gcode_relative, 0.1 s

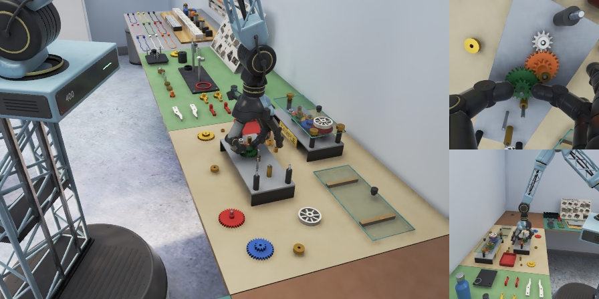R 585 138 70, -3 -1 -100, 68 73 -3, 22, tips 0 -26 159, 30 97 176, 0 20 161, -30 97 175. Base. Camera 669 -787 666, -14 83 -54, 99 17 0

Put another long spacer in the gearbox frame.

G91 G1 X0.0 Y0.0 Z0.0 A0.0 B0.0 C0.0 S34.3
M100 (index) 0.0 3.8 -2.8
M100 (middle) 0.0 1.3 0.1
M100 (ring) 0.0 2.7 -1.8
